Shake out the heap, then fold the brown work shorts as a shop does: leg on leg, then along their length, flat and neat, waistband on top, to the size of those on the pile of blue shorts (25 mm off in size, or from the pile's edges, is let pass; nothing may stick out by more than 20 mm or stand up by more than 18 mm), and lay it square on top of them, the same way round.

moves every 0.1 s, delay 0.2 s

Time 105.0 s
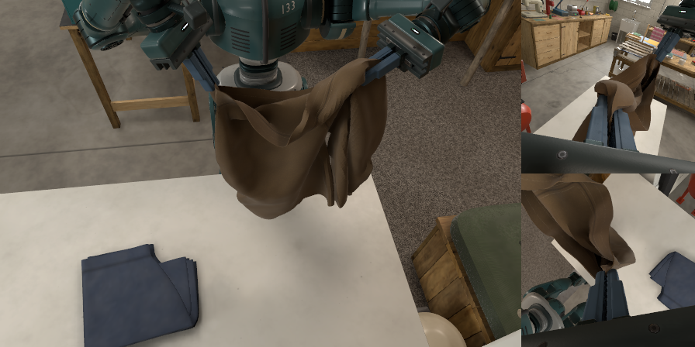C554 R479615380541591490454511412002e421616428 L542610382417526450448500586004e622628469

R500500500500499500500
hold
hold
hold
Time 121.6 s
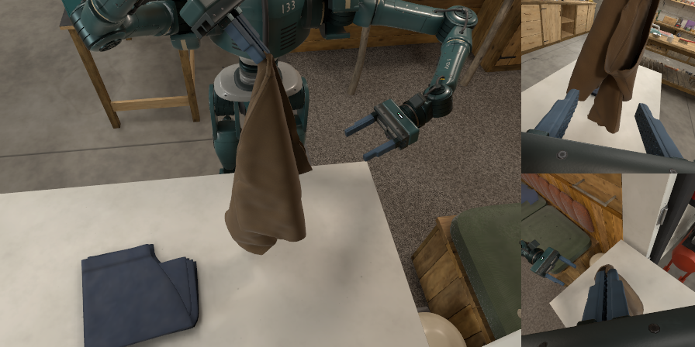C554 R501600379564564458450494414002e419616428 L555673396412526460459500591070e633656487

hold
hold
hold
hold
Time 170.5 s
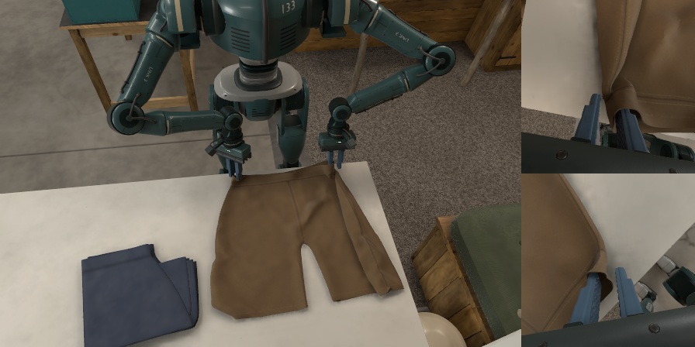C554 R480766439504595468417521552020e412686431 L563765448503595469401500489019e626678481

R500490506505500501500 L499490506505499500500
R499488504505499501500 L500489504505500501500
R497485502506493502500 L501485502505500501500
R495481499505488502504 L502481501505500501505
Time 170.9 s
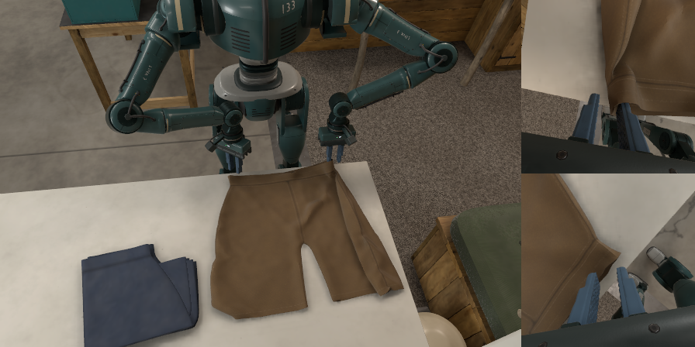C554 R480761443503597477417515554023e412683430 L563762453503597478401500488022e628675481

R492476497505485502500 L505476498505500500500
R488471495505485503503e486468496 L508472497505500500503
R486467493505485503500e486464498 L509468496505500501500
R486467492505486503500e483464501 L509467494505500501500
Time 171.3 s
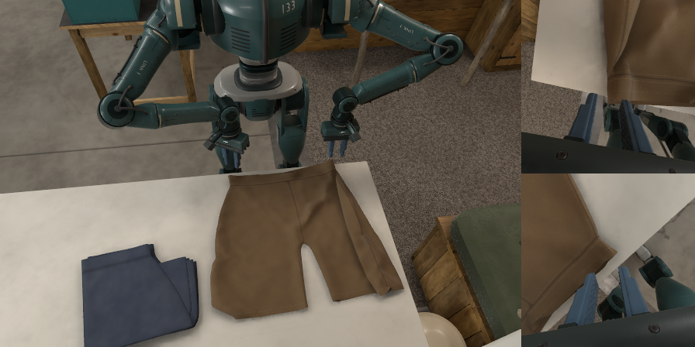C554 R477754443503599485409509541027e408676428 L564754453502599484401500488027e629671483

R491479495503492502500 L505478496
hold
R500500499 L500500500501500500500
R500500499500500500500
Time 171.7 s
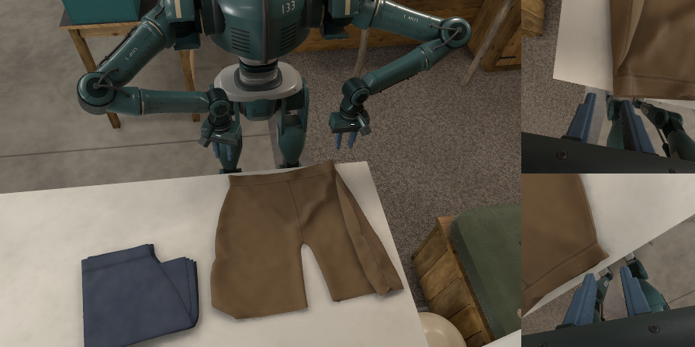C554 R472741440501600491403503524030e402662428 L567741451500600490401499488030e632664486

hold
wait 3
L501501499
hold
hold
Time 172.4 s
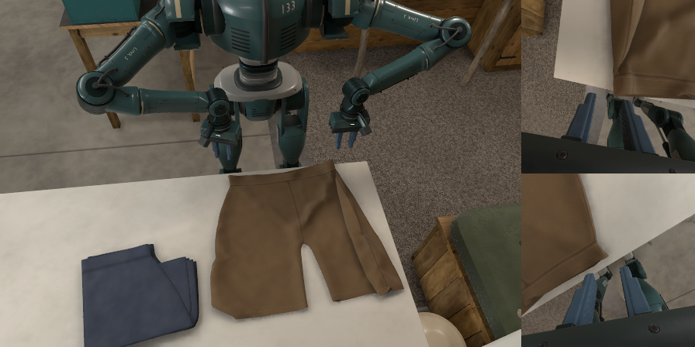C554 R472741440501600491403503523030e402662428 L567741451500600491401499488030e632664486

hold
R499490486499498500500 L503494482498499499500
R498481472498496500503 L506489465496499499503e498493488
R497478467498495500500 L507487459496499500500
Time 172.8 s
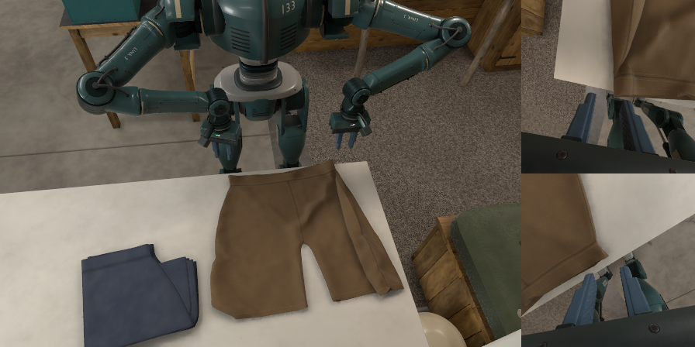C554 R472741440501600491403503523030e402662428 L568741450501600491401499488030e632664486

R497477467498496500500 L507486458497498500504
R498477467497496501500 L507486459496498500500
R497478467497495501503 L507487459496498500506
R497478467498495500500e497482503 L507487459496498500500
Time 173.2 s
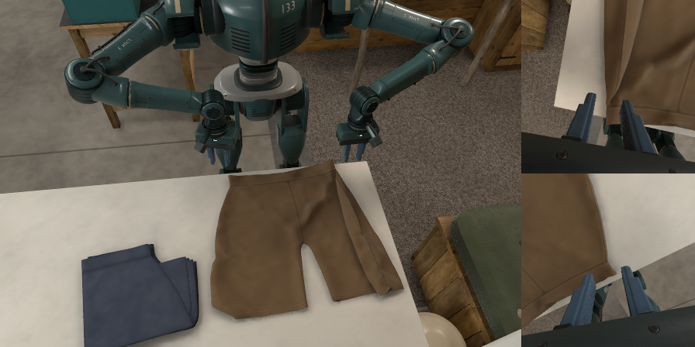C554 R471730425501599488401503516033e398654430 L571735432501599485401499486030e631661480

R498477467498496500500e498483502 L507486459496498500500
R498478468497496501500 L507486459496499500500
R497477467497496501504 L508486459496499499503e493493483
R497477467498495500500 L508487459496498499500
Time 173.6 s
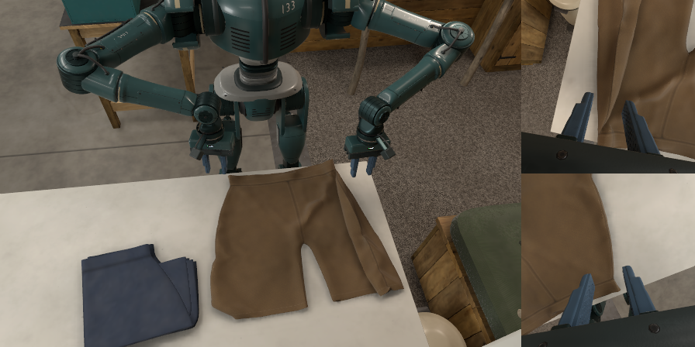C554 R469720410501599485400503509036e397647431 L574729414502598479401498483036e628660474

R497478467498495500500 L507487459495498500500
R498478467497496500500 L507487459495498500500
R498478468497496500503 L507487460496498500503
R498477467497495501500e506489497 L507486459496498500500
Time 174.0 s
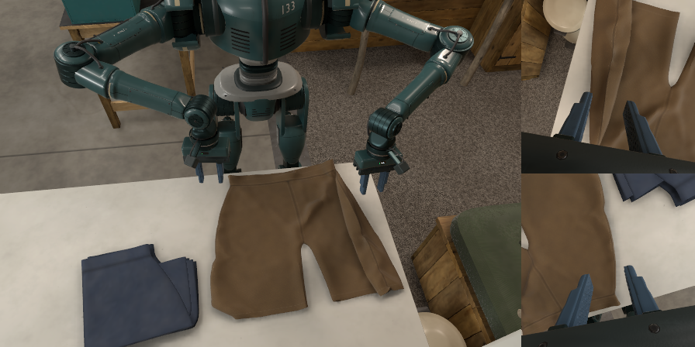C554 R468711396502598481400502502040e397643432 L577723395502596473402497481039e625658467

R498478468497495501500e506490497 L507486460496499500500
R498477467497496500500e508492496 L507486459496499499500
R497477467498496500503e510492495 L507486459496498499504
R497477467497496500500 L507486459495498500500
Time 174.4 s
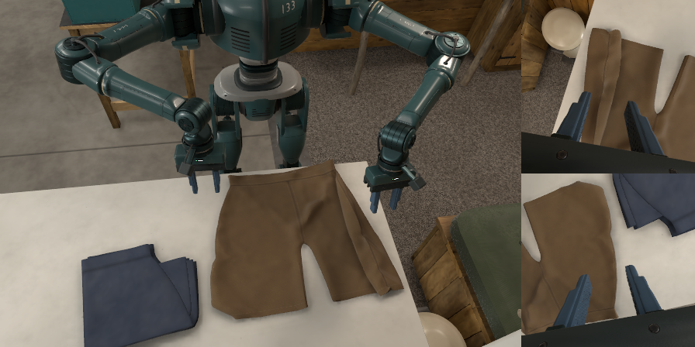C554 R466701381502597478400501495043e400639430 L580717377503595468402496479042e619657459

R498479470497496500500 L507487462495498500500
R499487482 L505492477
R499495494499499501500
L500500500
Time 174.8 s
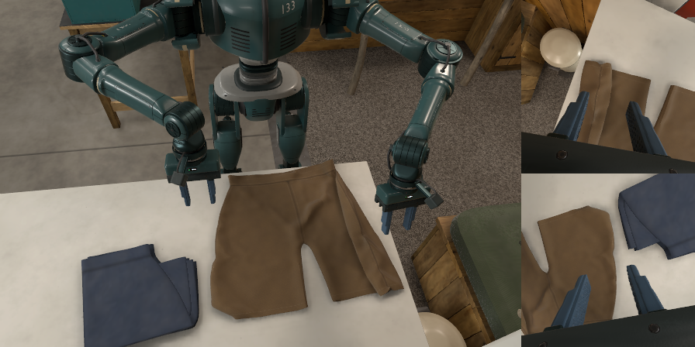C554 R465691367504597475401501489046e404636428 L583711360504593463403495476046e611656449

R500500501
R500501500
hold
R500501500
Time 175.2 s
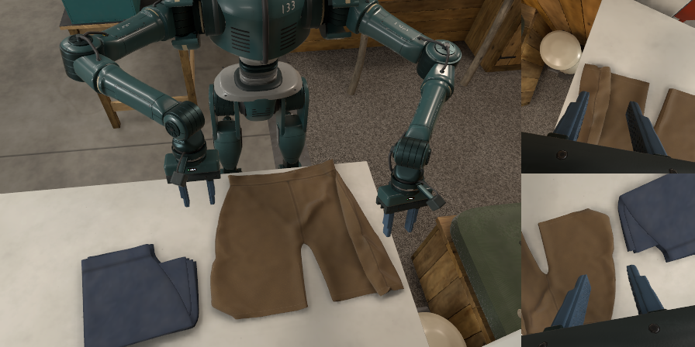C554 R465691367503597474401500489046e404636428 L583711360504593462403495476046e611656449

R500501500
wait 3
R500501500 L500501500
R500506500e500506500 L500506500e500504500
R500513500e500513500 L500513500e500511500
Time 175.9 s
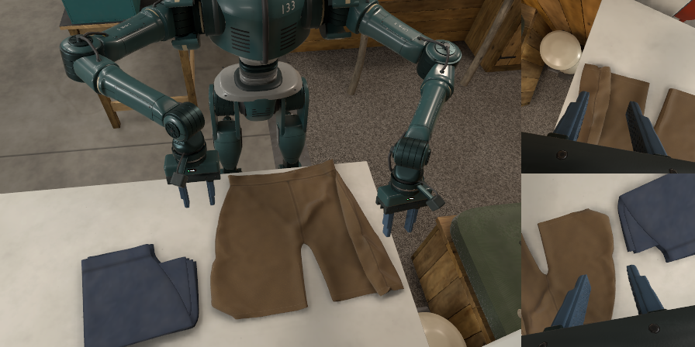C554 R465691367503597474401500489046e404636428 L583711360504593462403495476046e611656449

R500519500e500518500 L500518500e500518500
R500523500e500521500 L500523500e500521500
R500526500e499523500 L500527500e500523500
R500522500e500521500 L500522500e500521500
